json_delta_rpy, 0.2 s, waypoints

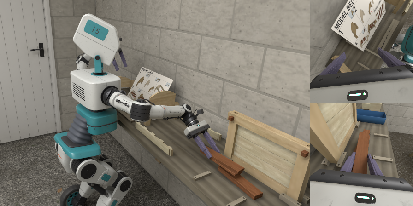R 292 -734 69, 3 -81 -58, -100 2 -7, 48. L 405 292 269, 22 -36 -91, -85 -52 0, 128. Base. Camera -620 -1386 731, 59 72 -36, 78 -62 4

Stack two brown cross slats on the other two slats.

{"right": {"position": {"x": 1.3, "y": -40.2, "z": -1.1}, "rotation": {"roll": -0.4, "pitch": 0.3, "yaw": -2.5}, "grip": 0.29}, "left": {"position": {"x": 0.0, "y": 0.1, "z": -0.1}}}
